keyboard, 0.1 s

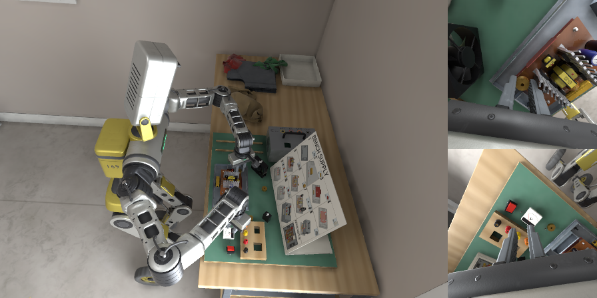R 85 1024 487, 0 100 0, -74 0 67, 19. L 131 1116 817, 0 100 0, -89 0 -46, 22. Base. Camera 1988, 4 76 64, 100 -5 0

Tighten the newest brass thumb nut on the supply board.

L> e12 x5
